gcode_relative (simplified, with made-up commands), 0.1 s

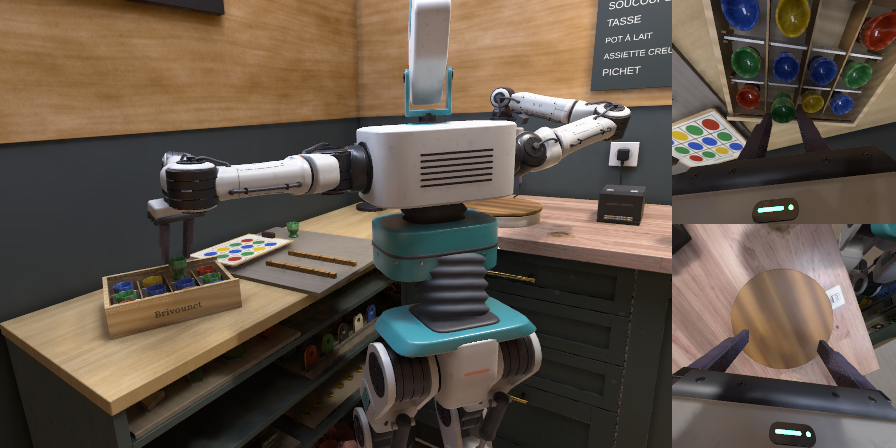R 338 -384 213, 0 0 -100, 0 100 0, 128. L 297 614 108, 30 16 -94, -48 88 0, 46. Base. Camera -888 473 457, 94 -24 -25, -26 -97 -5

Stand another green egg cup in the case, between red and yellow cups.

T2 G91 G1 X0.2 Y-0.1 Z-10.9 A0.0 B0.0 C0.0 S35.8
